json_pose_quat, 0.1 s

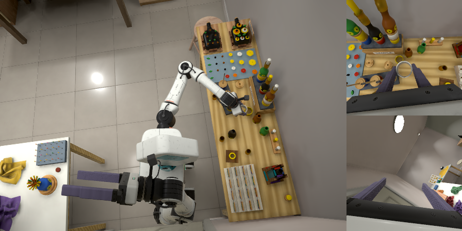R -105 -147 1023, -97 8 24, -20 36 -91, 128. L 494 347 199, 44 10 -89, 23 -97 1, 54. Base. Camera 224 -209 1694, -10 33 -94, 99 0 -10
{"right": {"position": [-0.105, -0.147, 1.023], "rotation": [0.664, -0.374, -0.489, 0.424], "gripper": 0.128}, "left": {"position": [0.494, 0.347, 0.199], "rotation": [0.024, -0.966, -0.114, -0.230], "gripper": 0.054}, "base": [0.000, 0.000, 0.000]}

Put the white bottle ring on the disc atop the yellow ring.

{"left": {"position": [0.477, 0.376, 0.238], "rotation": [0.025, -0.966, -0.114, -0.229], "gripper": 0.044}}
